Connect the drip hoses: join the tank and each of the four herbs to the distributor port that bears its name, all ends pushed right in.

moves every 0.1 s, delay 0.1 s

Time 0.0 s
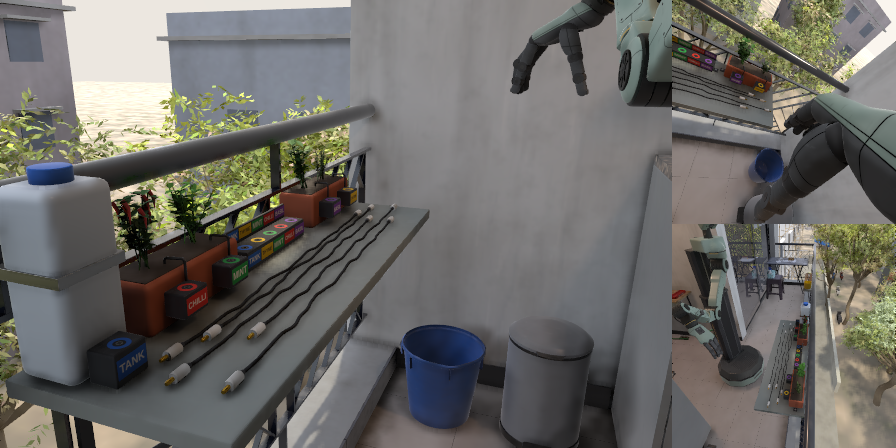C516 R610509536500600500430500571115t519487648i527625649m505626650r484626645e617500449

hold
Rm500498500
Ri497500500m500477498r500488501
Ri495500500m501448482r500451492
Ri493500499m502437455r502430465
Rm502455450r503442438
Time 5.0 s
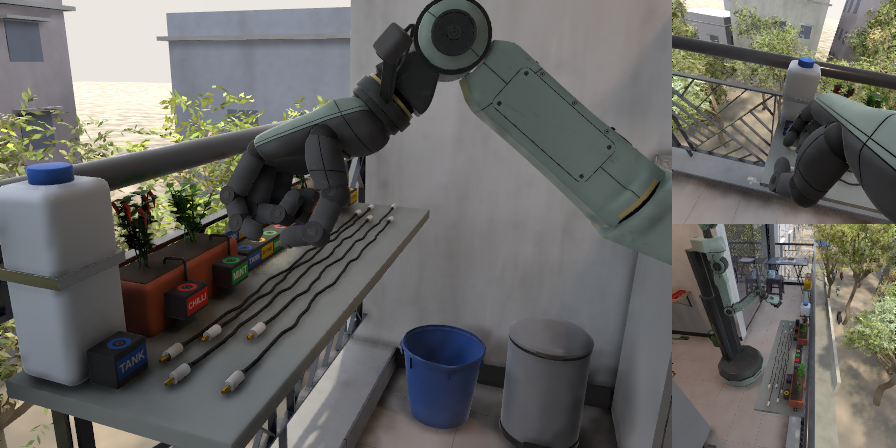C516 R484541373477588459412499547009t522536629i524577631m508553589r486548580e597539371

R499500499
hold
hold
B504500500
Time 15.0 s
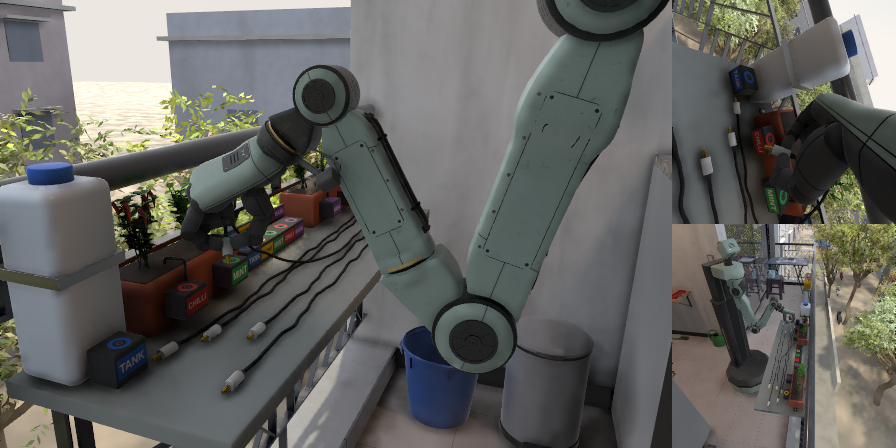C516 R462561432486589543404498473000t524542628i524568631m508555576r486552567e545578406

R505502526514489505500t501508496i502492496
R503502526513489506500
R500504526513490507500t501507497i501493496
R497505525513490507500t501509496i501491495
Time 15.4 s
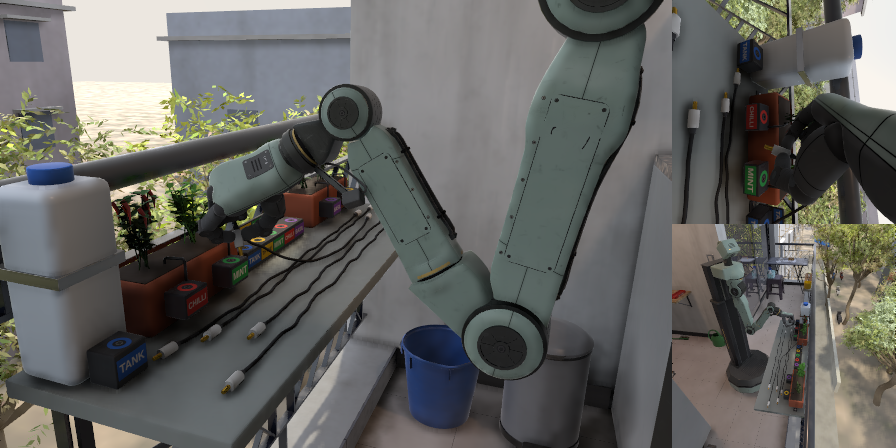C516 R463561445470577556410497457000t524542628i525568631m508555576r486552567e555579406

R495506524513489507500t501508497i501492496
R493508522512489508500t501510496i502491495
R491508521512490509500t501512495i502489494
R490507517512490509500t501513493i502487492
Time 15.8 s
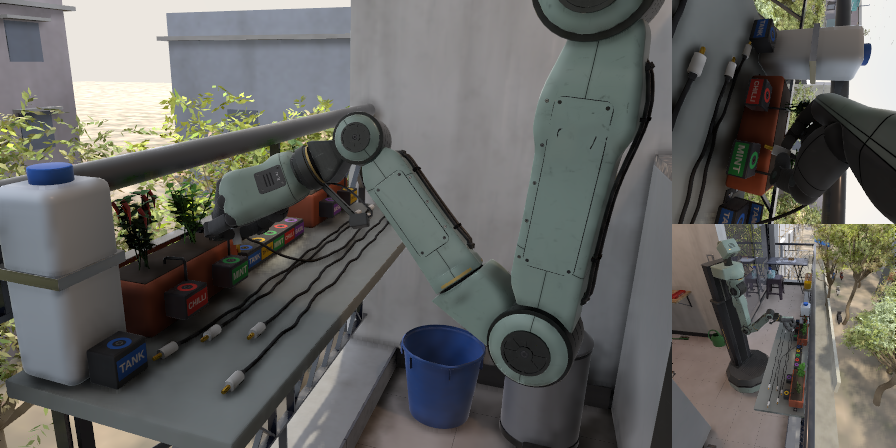C516 R459563455453562563418496442000t524542628i525568631m508555576r486552567e563580403

R491506513511490509500t502515492i503486491
R493506509510491509500t502514493i503486492
R495504506508492508500t501509495i502491495m500500499r500500499
R498502503t500506497i501493497
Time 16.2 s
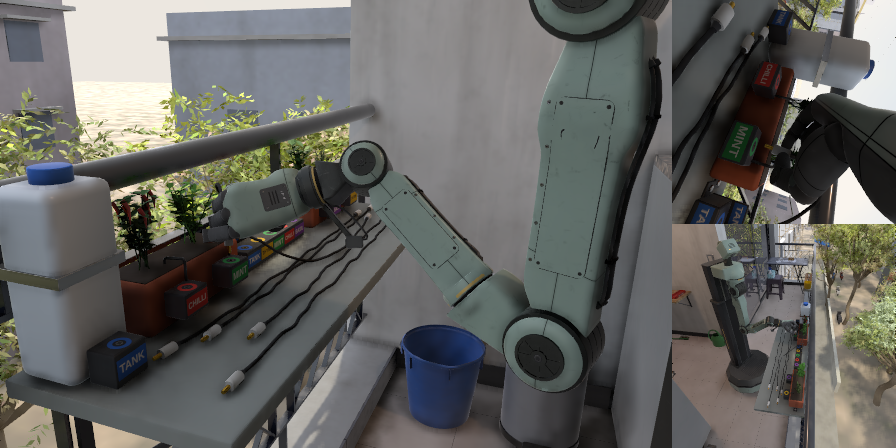C516 R455565461437544563428496431000t524543628i525568630m508555576r486552567e568580400

R500500501502499501500
hold
Rr500500501
hold
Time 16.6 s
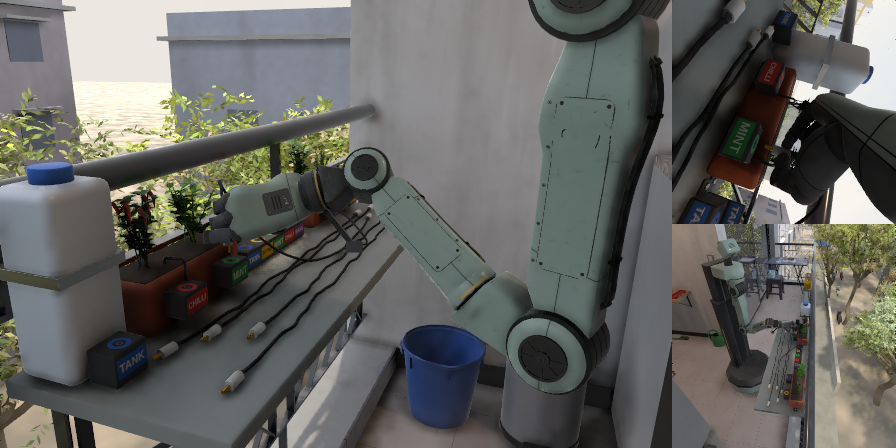C516 R455565461434541563430496429000t524542628i524568631m508555575r486552567e569580399

hold
hold
hold
hold
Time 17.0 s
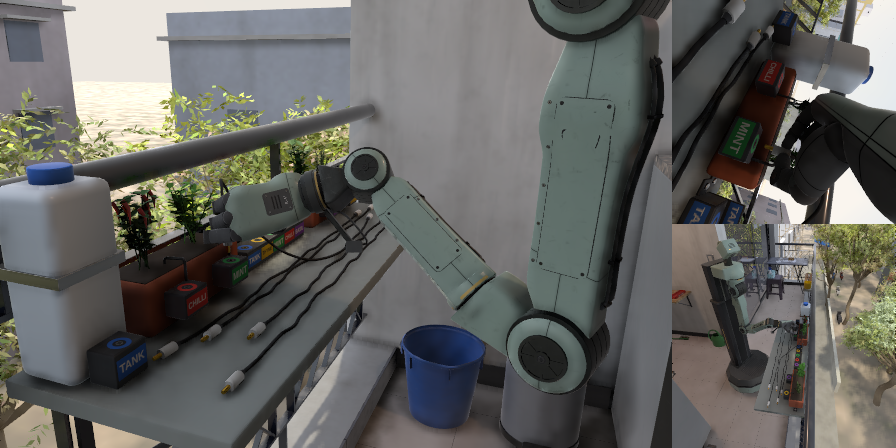C516 R455565461434541563430496429000t524542628i524568631m508555575r486552567e569580399

hold
R501505499502500497500
R502510498505500495500
R502510499
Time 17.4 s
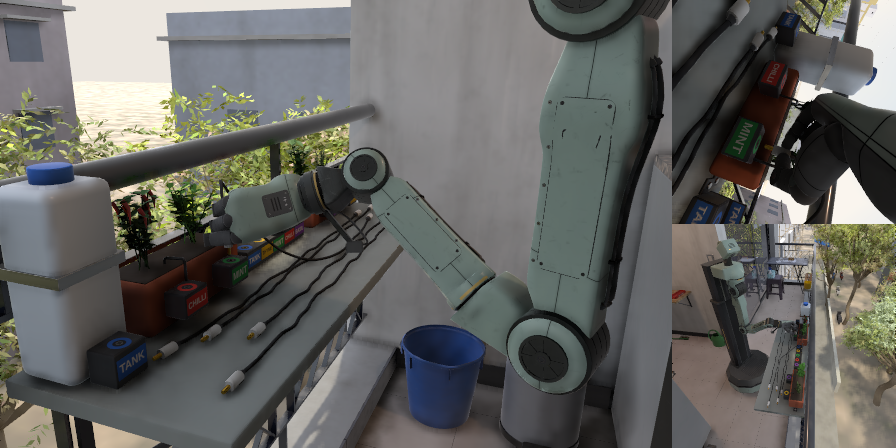C516 R455566461435541564430500429000t524542628i524568631m508555575r486552567e569580399

R501508499
R500507500
R500507500500498500500
R501506500500493499500t502508497i502492496m500499501
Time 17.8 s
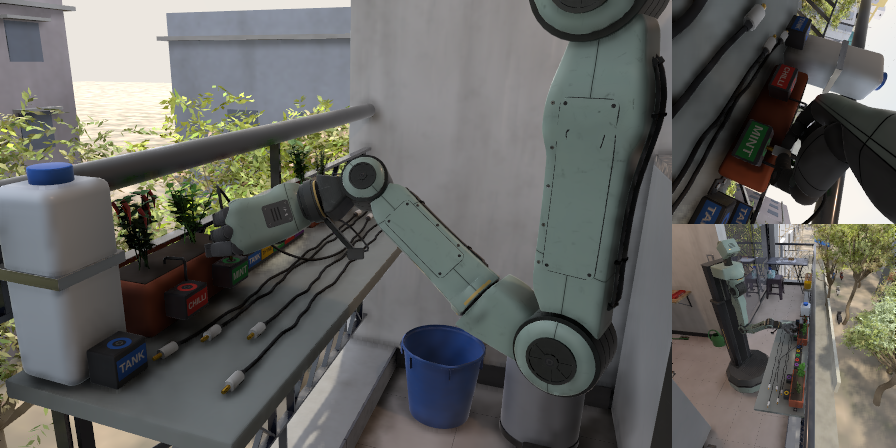C516 R455570461435541565430502429000t523542628i524568631m508555575r486552567e570580398

R501506500500487499500t502510496i502490494
R501505501499484500500t503511495i502489493
R500503502499485500500t503513494i502487492
R500503501500491499500t503515493i503485491
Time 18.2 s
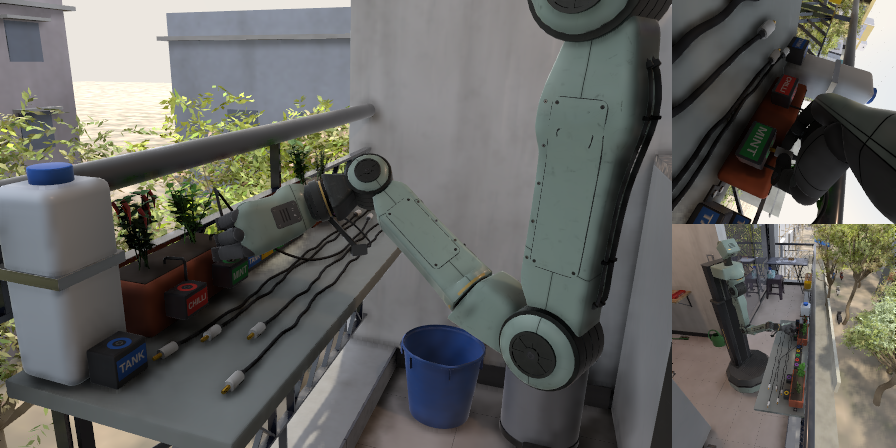C516 R455571460424541551445502417000t523542628i524568631m508554576r486552567e567580401

Rt503517492i503484490
hold
Ri501483489
Rt504516491
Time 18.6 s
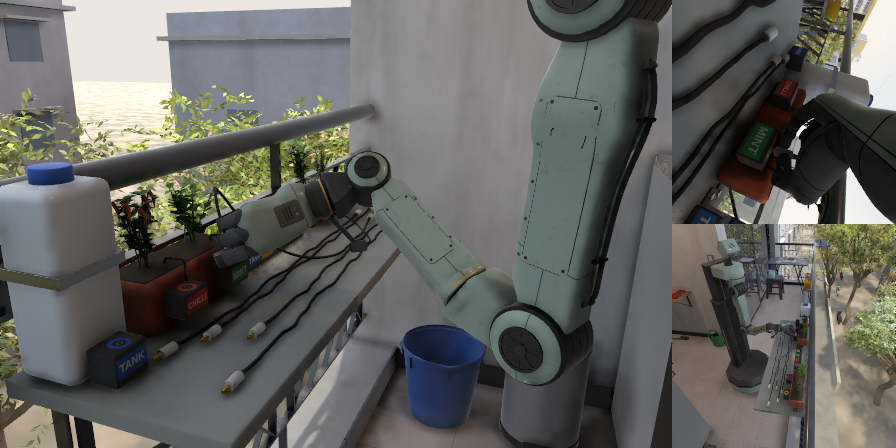C516 R455571460422541548449503414000t522543628i527568631m508554576r486552567e565580403

hold
hold
hold
R500500500499499501500
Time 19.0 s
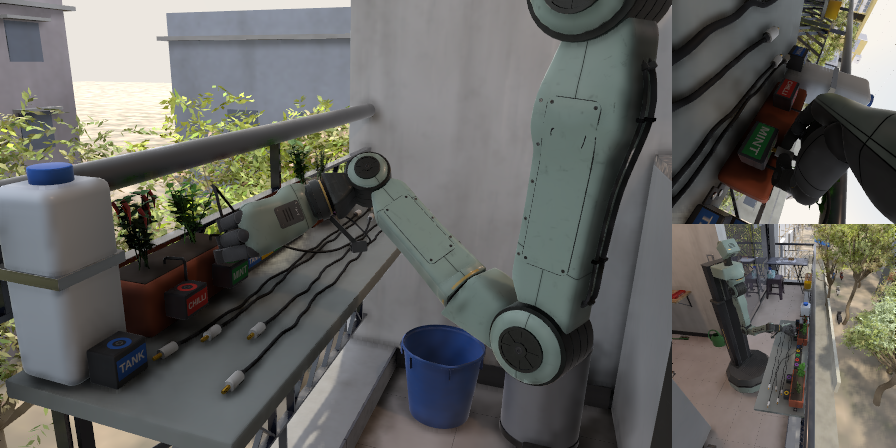C516 R455571460422541548449503414000t522542628i525568631m508554576r486552567e565580403

R500502500495500502500
R500503501492501503500
R500504500494507502500
R500505498498513501500
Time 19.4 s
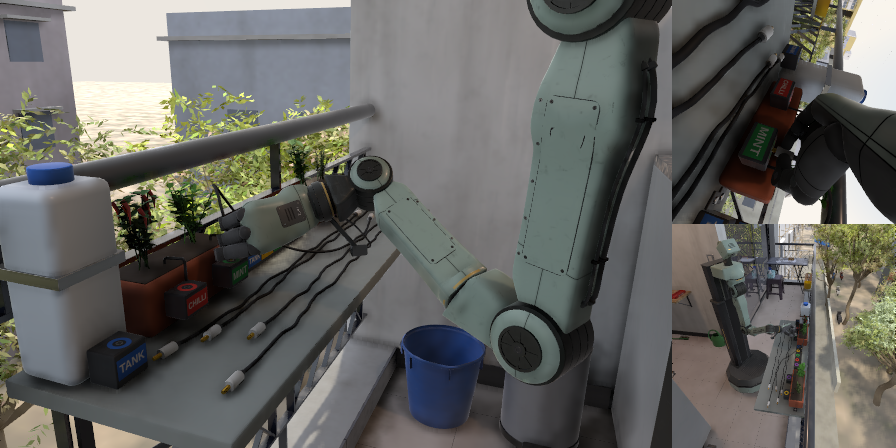C516 R456572461422542546448495415000t522542628i525568631m508554576r486552567e565580403

R499505497500516500500
R499505498500515500500
R499504498500509500500
hold
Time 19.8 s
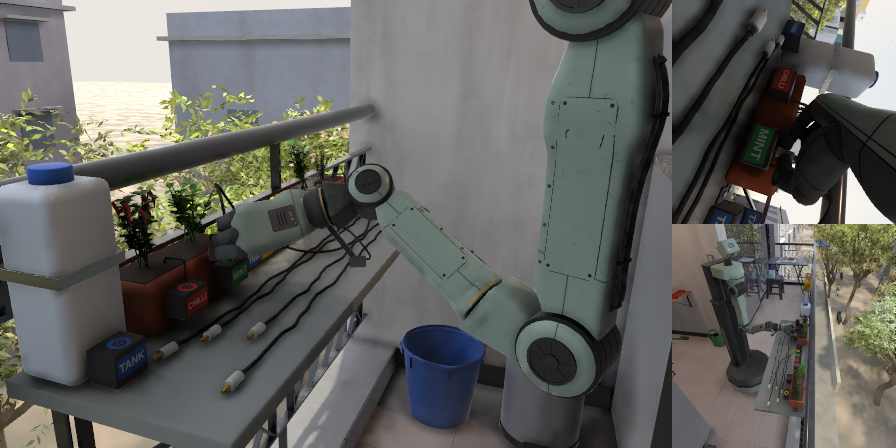C516 R456572461433542561430494428000t522542628i525568631m508554576r486552567e572580397

R500504499
hold
Rt506517492i503484490
hold
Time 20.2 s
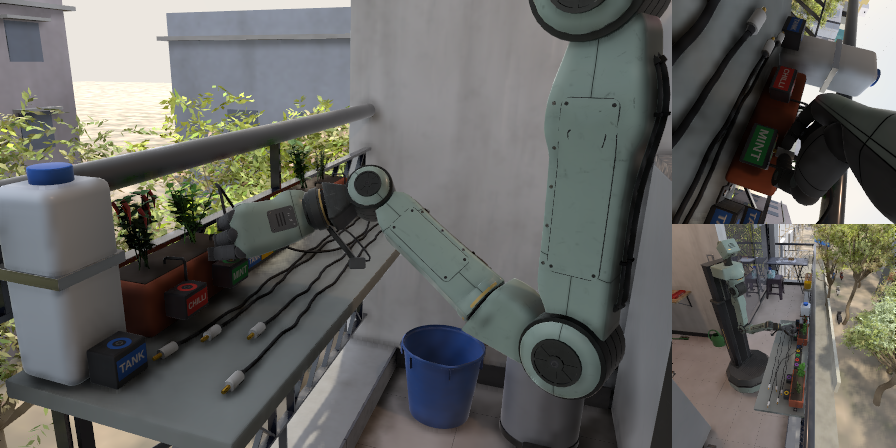C516 R456572461433542562430494429000t522542628i525568631m508554576r486552567e572580396

Rt504513494i502488493
R500503499t501504498i500495498
R500502499t499499500i499500500
R499499500t500499500i500501500
R499495501501500499500t500499500
